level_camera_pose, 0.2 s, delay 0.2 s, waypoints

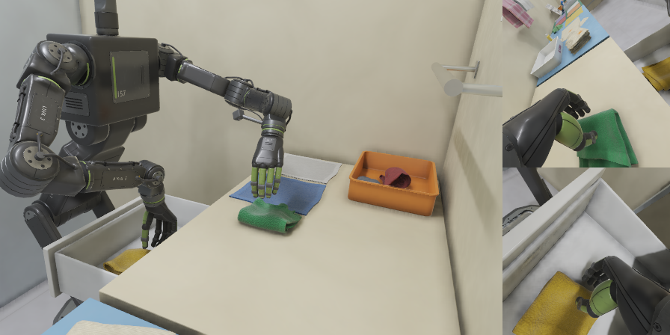R -259 574 904, -16 91 -39, 36 42 83, 32, tips 15 23 124, 21 70 125, 4 70 125, -12 71 122, -27 73 109. L 43 373 874, 1 100 5, 21 -5 98, 38, tips 15 -21 124, 21 -73 126, 4 -74 125, -13 -74 122, -27 -76 109. Base. Camera 1293, 2 34 94, 100 -5 0
R435644476484591461536542583032t500500500i500500500m500500500r500500500l500500500 L511593469501600505521495598038t500500500i500500500m500500500r500500500l500500500 B500500500

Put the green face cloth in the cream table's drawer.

R435629474487594469538533586033i500501500 L511593469500600504520496598038t500501500
